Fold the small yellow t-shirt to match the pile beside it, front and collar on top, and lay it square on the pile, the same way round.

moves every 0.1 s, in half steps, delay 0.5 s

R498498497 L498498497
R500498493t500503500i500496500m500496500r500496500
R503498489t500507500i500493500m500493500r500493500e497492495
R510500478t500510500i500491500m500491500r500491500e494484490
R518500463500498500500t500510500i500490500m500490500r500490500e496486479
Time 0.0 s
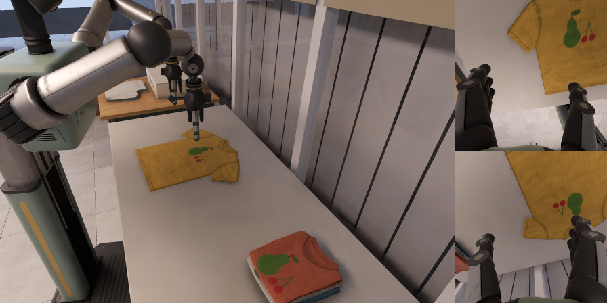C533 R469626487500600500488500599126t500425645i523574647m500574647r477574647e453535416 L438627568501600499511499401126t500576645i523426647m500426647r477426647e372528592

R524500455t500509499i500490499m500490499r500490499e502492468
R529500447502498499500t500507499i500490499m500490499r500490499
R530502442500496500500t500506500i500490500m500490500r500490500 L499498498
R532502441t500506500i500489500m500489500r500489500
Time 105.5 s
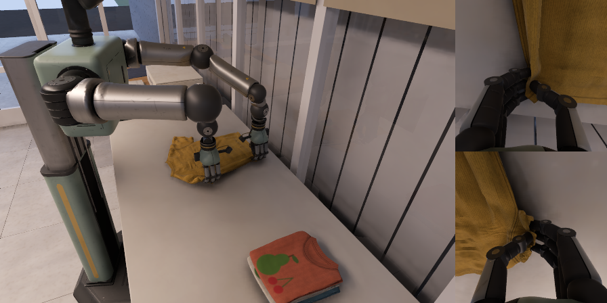C533 R481676476501600498544498410000t500495642i523504644m500512647r477503644e481568413 L533680517501600498456502590001t500506642i523493645m500487646r477493645e471577551

R481480535507500503500 L494490509504500502500
R481486535507500503500 L492490510506500501500
R480490536507500503500i500499500 L494492509506500501500
R479492539507500503500t500508497 L494494509504500502500
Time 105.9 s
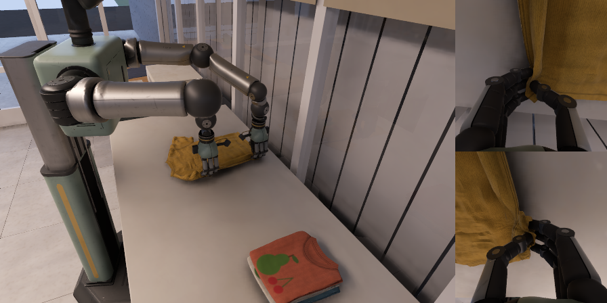C533 R478671481499600501543501410000t500495643i523503644m500512647r477503644e482566416 L532678518500600501457499590001t500506642i523495644m500488647r477495644e471575550

R481494538507500503500 L494494509504500502500
R481498538507500503500r500499500 L491496508506500501500
R480502536506500501500t500508496i500499499m500489496 L491498508507500503500
R481506535506500501500i500498499 L493498507
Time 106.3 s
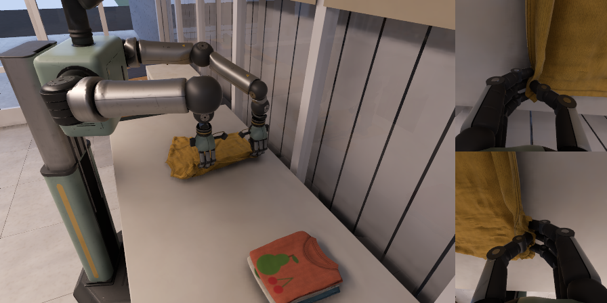C533 R475667489497600505543506410000t500495643i523503644m500512647r477502644e482565419 L531676521498600504457495590001t500506642i523495644m500488647r477495644e472574549

R484510531504500502500r500499500 L494498506504500502500
R484512528504500502500 L494498509504500502500
R483516527506500501500 L494502506504500502500
R486518523506500501500 L494504506
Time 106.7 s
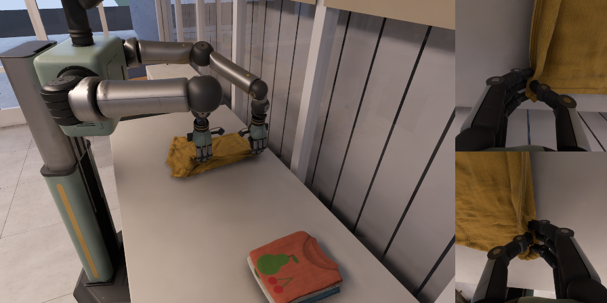C533 R470666497495599510543511410000t500495643i523503645m500513648r477502644e482567424 L530676523496600508457491590001t500506643i523495644m500488647r477495644e472574548

R491520515 L495504503503500501500
R491522512503500501500m500488496 L495504503
R494520509 L494504501503500501500
R496518505 L497504502
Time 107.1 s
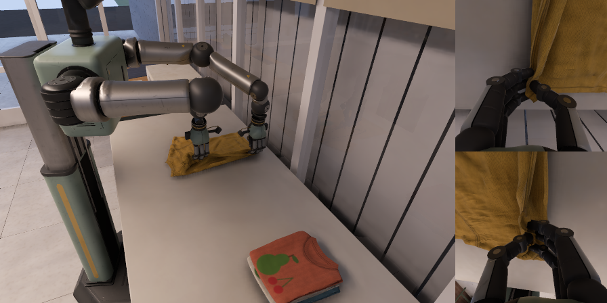C533 R467669504493599513543515411000t500495643i523501644m500513648r477501644e482571428 L529676524494599511457488590001t500506643i523495644m500488647r477495644e472574546

R497514502 L497504499
R497510502 L496502500
R498506501 L496500500
L496500500
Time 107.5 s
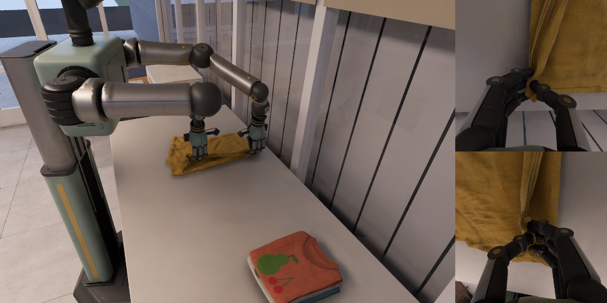C533 R465674508492599515543517411000t500495643i523501644m500512648r477501644e482575430 L529677525494599512457486589001t500506643i523495644m500488647r477495644e472575545

R497500499
hold
hold
hold
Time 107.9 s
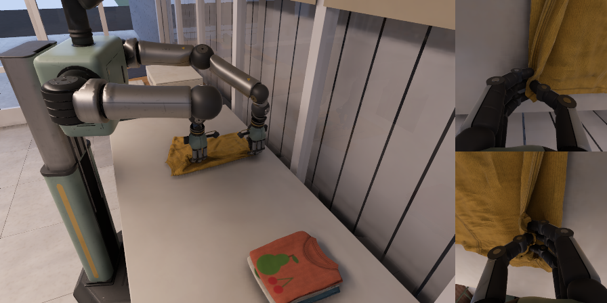C533 R465677509492599515543517411000t500495643i523501644m500512648r477501644e481576431 L529678525493599513457486589001t500506642i523495644m500488647r477495644e472576545

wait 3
R498500497
hold
hold
R499498498 L497498499
R501498494 L500498496
R503496489 L501496490
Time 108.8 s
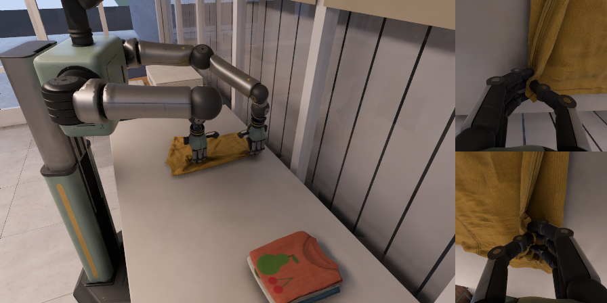C533 R465677509492599516543517411000t500495643i523501644m500512648r477501644e481577431 L529678525493599513457486589001t500506642i523495644m500488647r477495644e472576545

R503496486 L501496490
R505496485 L501496490
R504496488 L501498490
R504496488 L501496490
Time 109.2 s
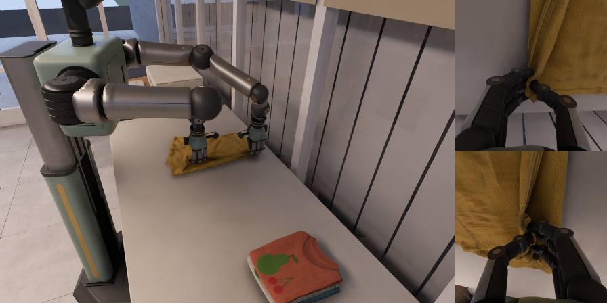C533 R465677508492599515543517411000t500495643i523501644m500512648r477501644e482576431 L529678525493599513457486589001t500506642i523495644m500488647r477495644e472576544

R503498486 L501496490
R503498486 L503496489
R504496488 L501496490
R504496488 L501496490
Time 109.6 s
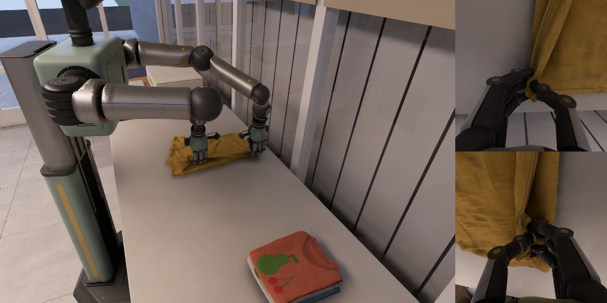C533 R466677506492598516543517411000t500495643i523501644m500512648r477501644e482576428 L530678523493599513457486589001t500506642i523495644m500488647r477495644e472577541

R503496486 L501496490
R503496486 L501496490
R504498488 L501496490
R503498489 L499498491
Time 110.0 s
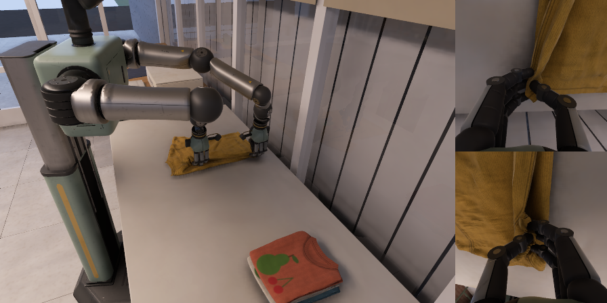C533 R468676503492598516543517411000t500495643i523501644m500512648r477501644e482575425 L531677521493599513457485589001t500506642i523495644m500488647r477495644e472578537

R500498493 L497498495
hold
hold
R498498501
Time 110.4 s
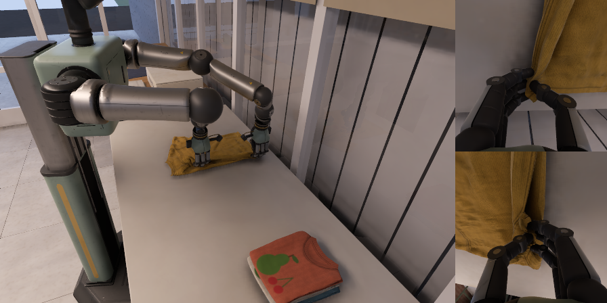C533 R469676500492598516543517411000t500495643i523501644m500512648r477501644e482575422 L533677518493599513457485589001t500506642i523495644m500488647r477495644e472579533

hold
L494498501
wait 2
L494498501
hold
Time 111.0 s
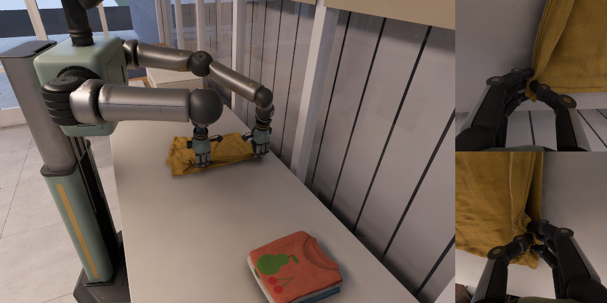C533 R469676499492598516543517411000t500495643i523501644m500512648r477501644e482574421 L533677517493599513457485589001t500506642i523495644m500488647r477495644e472579532

hold
hold
R501496497
R501492494 L494496499499502498500
R503486489497500499500 L496496498
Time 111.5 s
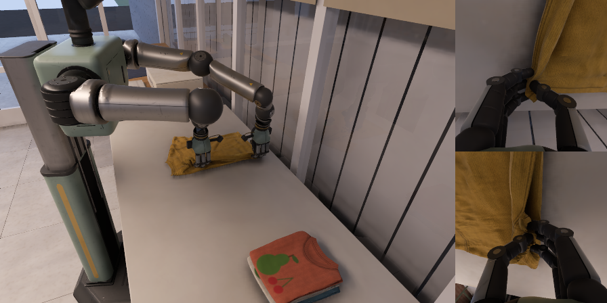C533 R469676499492598516543517411000t500495643i523501644m500512648r477501644e482574421 L533677518493599513457486589001t500506642i523495644m500488647r477495644e472579533

R503480486 L498494497497500499500
R507478484496500498500 L499494494496500498500
R509478480494500499500e500474496 L499494494495500496500
R508480479494500499500 L498496497
R508484479493500497500 L498498497496500498500
